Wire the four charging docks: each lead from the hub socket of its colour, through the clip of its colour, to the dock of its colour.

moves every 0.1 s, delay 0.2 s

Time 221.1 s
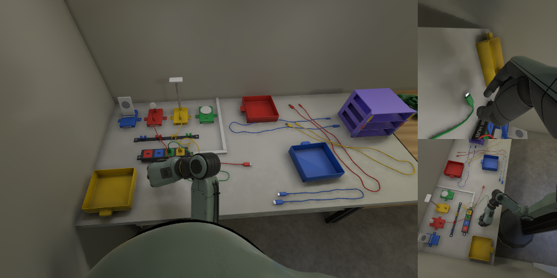C551 R457670342474575561406495465011t520534649i521578650m508552589r486549580e499669245 E483551

R500513499513501505500
R500514499509500503500
R500514500504500501500
R500511500
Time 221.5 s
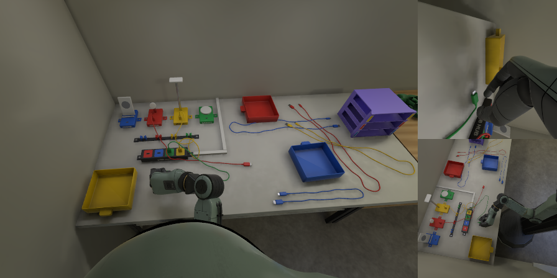C551 R457675342469558575406495466011t520534649i521578650m508552589r486549580e498668231 E483551

R500507500
hold
R500502500500500500500
hold
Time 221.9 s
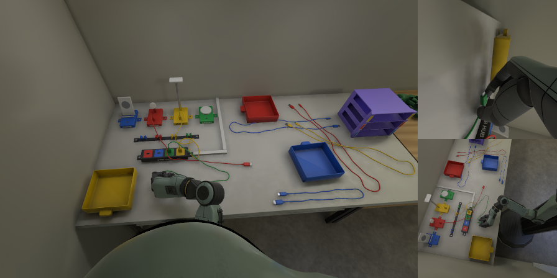C551 R457679342469556577406495466011t518535649i521578650m508552589r486549580e498668230 E483551

Rt503500500
Rt502502500i500498500
Rt502505500i500495500
Ri501494500
Rt502505500i501494500
Rt502505500i501493500
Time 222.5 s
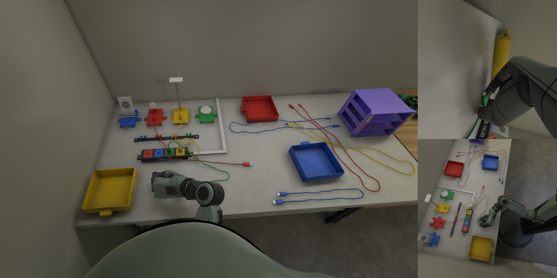C551 R457679343469556577406495466008t518537649i521576651m508552589r486549580e498668229 E483551

Rt501505500i501492499
Rt501505500i501491499
Rt501503499i501492498
Rt502509497i502487496m500500497r500500497
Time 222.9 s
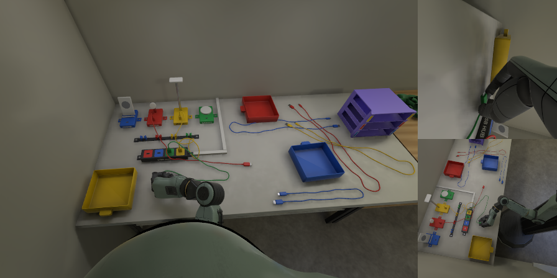C551 R457679343469556577406495466002t518541649i521572651m508552589r486549580e498668229 E483551

Rt502515495i503482494m500499496r500500496
Ri503482494
Rt503516495i503481493m500500496r500500497
Rm500500496r500500497
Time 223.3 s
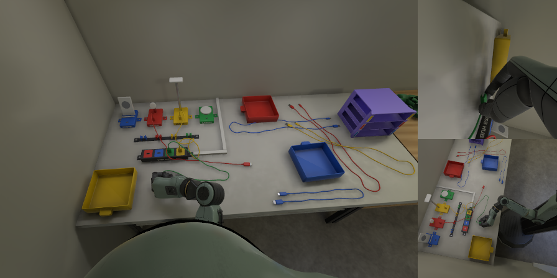C551 R457679343469556577406495466000t518543648i521571651m508552586r486549577e498668229 E483551

Rm500500496r500500497
Rm500500496r500501497
R501501500m500500496r500501497
R501496500
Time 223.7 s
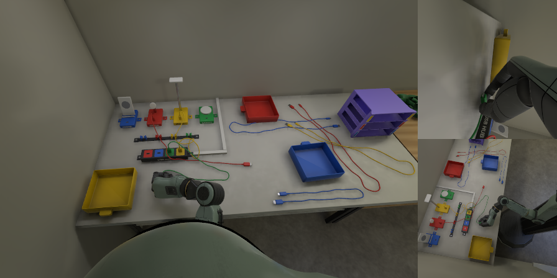C551 R457679343469556577406495466000t517543648i521570651m508552582r486549573e498668230 E483551

R500489501499501500500i503482494m500501497r500501497
R495479502499504500500t504511497i502487496r500501497
R489473504498507499500t504507498i501491497m500501498
R482478507496511498500m500501499r500501499
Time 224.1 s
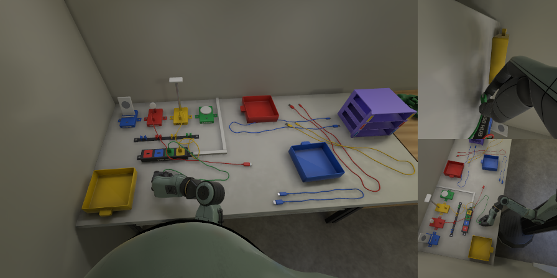C551 R457676343470557577406494468000t517542648i521570651m508553578r486550569e498668230 E483551

R477485510495514498500t503508498
R475489511495516499500t503511497i502490497
R475491511495517500500t503513496i502489496
R474492511495517500500t503515496i502487496
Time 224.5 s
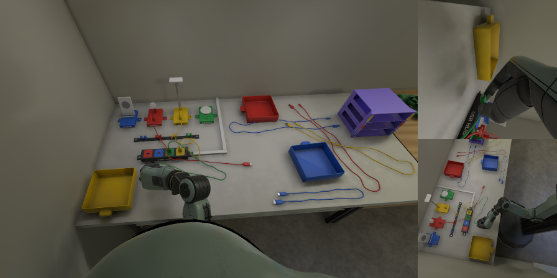C551 R449667346486562577401496486002t519541649i521569651m508554576r486551568e501669236 E483551

R472494512495518500500t503516495i502485495
R471496513494519501500t503517495i502483495m500500499
R471498514494519501500i503483494
R474500513495517501500
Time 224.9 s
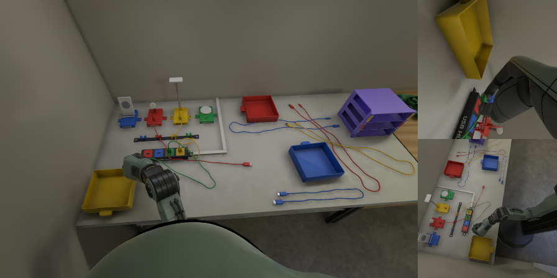C551 R438664351508569572401496514001t518542648i521570651m508554576r486551568e497669247 E483551

R479501509496513502500t504516495
R487501505497508501500
R495500502t504514496i502486495
Rt504509497i501491497r500501499
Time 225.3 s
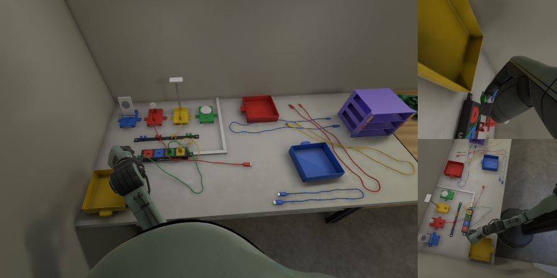C551 R428665356523574563407497537000t518542649i522569651m508554576r486551568e489668257 E483551

R500500500500500501500t504508498i501492498
Rm500500501r500500501
Rt502509498r500499501
hold
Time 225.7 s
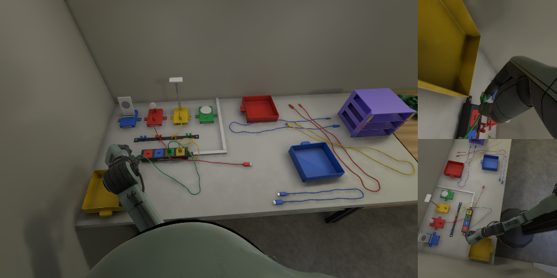C551 R427664356523575562408496539002t520541649i522570651m508554576r486552567e488668257 E483551

R501502500502500499500
R501508501505500497500
R501513502507500496500
R502515504508500497500
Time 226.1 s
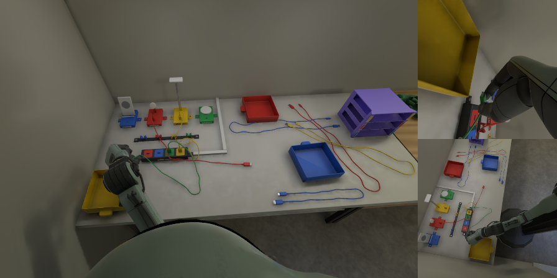C551 R428665356524573564408496539001t519541649i522570651m508554576r486551568e490668255 E483551

R502515504
R502509503495500502500i501491497
R502504503487499505500
R501502503484499507500
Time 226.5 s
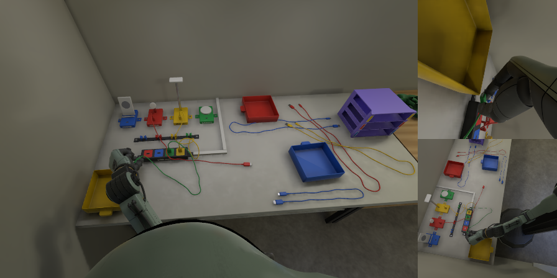C551 R429672358527568569408497539001t519541649i522570651m508554576r486551568e492669253 E483551

R501501503483499507500t502510497i501490497
R501501504482500507500
R502502504481500507500
R502502505480499507500t502511497i502488496
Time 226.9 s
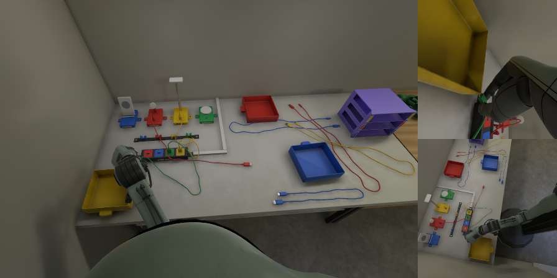C551 R429673359518584550408497538001t519542649i521570651m508554576r486551568e488667262 E483551

R502503505480499508500t502512497i502487496m500500499
R502502505481500508500t502514496i503485495r500501499
R502503505481500507500t502516495i503484495
R502503506481500507500t502517494i503483494
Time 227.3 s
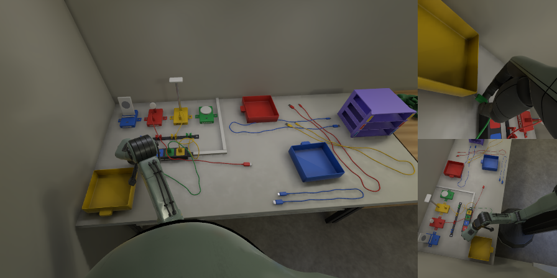C551 R429674359507597523408498538001t520542649i521569651m508554576r486551568e485664275 E483551

R502504506481500507500
R502504506481500508500t501516495
R502504506481500508500
R502504506481500507500
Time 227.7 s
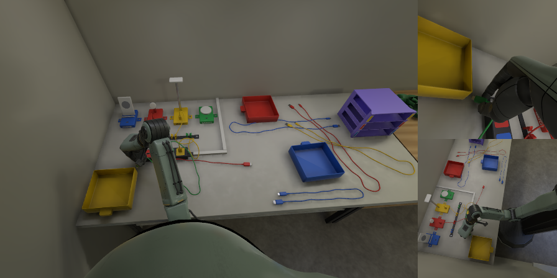C551 R429675360496600494408499538000t520542648i522569651m508554576r486552567e485659287 E483551

R502503506481500507500
R502503505481500508500t502515495i502486495
R502502504482501507500t502514496i501488496
R501501502486501506500t502515496i502484495
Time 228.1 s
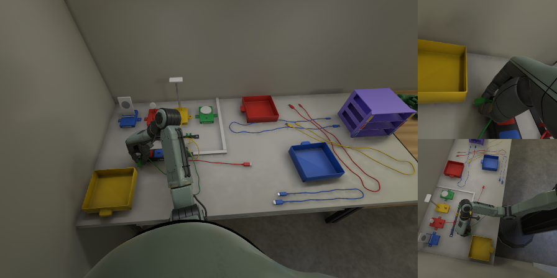C551 R430676361485593465407500538001t519542649i522569651m508554576r486552567e487654297 E483551

R499497500491500504500t502516495i503483494
R498490497501500500500t502517495i503482494
R499484494510500496500t502514496i502485495
R503481490515500493500t502511497i501489496
